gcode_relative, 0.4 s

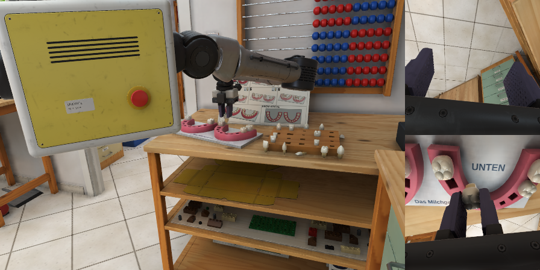R 390 -477 884, 0 0 -100, -75 -66 0, 21. L 448 16 1140, 0 0 -100, 0 -100 0, 94. Base. Camera -672 17 1196, 89 -32 -32, -36 -93 -6

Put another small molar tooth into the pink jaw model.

T1 G91 G1 X18.6 Y21.9 Z-12.4 A0.1 B0.1 C6.3 S12.7
